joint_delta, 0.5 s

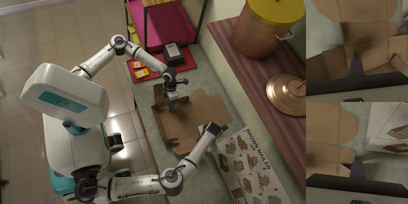R joints 97 16 -110 53 -73 79 -145, 604 -151 13, 0 0 -100, 0 -100 0, 0. L joints 94 35 -102 85 -72 65 -135, 521 100 15, 0 -35 -94, 0 -94 35, 0. Torso joints 202. Base. Camera 229 -395 1215, 15 43 -89, 96 -29 2

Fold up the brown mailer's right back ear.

R479590588526582464426501 L488494494492494491496500 T499 B500500500
